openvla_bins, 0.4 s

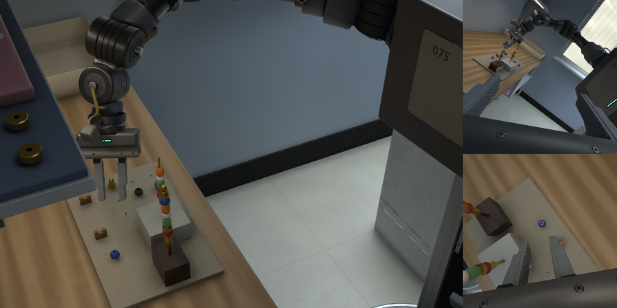R -224 74 1223, 2 97 22, -100 3 -3, 28. L 325 145 821, -63 -40 67, 70 -66 27, 110. Camera 972, 0 -77 -64

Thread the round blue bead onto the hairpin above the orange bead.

127 183 133 126 119 119 64 128 128 128 128 128 128 255
